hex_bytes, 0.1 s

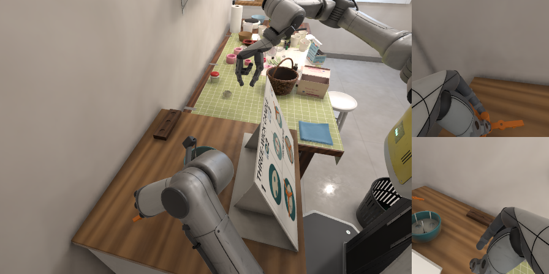R 142 383 674, -4 94 -34, -99 2 16, 8, tips 16 33 134, 17 68 136, 7 47 80, -11 43 71. L -135 499 284, -16 91 39, 93 0 38, 5, tips 16 -34 135, 17 -63 136, 7 -48 75, -11 -44 67. Base. Camera 599, -1 70 72, 100 1 0

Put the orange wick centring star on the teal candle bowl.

800800800800800800EA58008008008008008008008008008008008008B58967BA7737FB93CFFF800800800800800800800800800800800800800800800
